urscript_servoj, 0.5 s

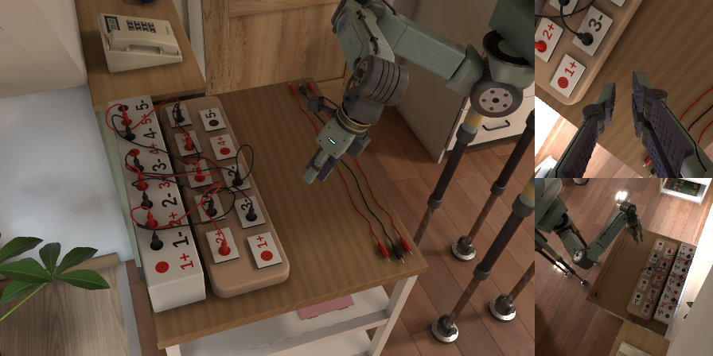R joints 36 109 -71 105 94 -104 -54, 718 125 161, 30 -13 -94, -80 -57 -18, 18. Torso joints 617. Base. Camera 1041 749 920, -23 -62 -75, -95 30 4
servoj([0.6251, 1.8977, -1.2423, 1.8280, 1.6335, -1.8196, -0.9382])
rq_move(217)
set_torso([0.617])
set_base([0.000, 0.000, 0.0000])

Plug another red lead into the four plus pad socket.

servoj([0.4671, 1.8877, -1.2510, 1.8550, 1.9174, -1.7451, -0.3164])
set_torso([0.618])
